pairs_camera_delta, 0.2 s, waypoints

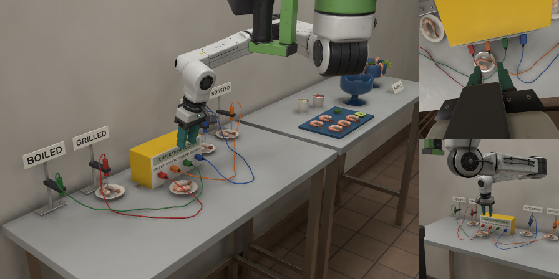R -72 6 1523, -19 82 53, 65 -30 70, 38. Base. Camera 759, -1 -92 -39

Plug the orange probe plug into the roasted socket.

position x=+11 y=-31 z=-23 rotation rx=-0.1 ry=+0.1 rz=-0.2
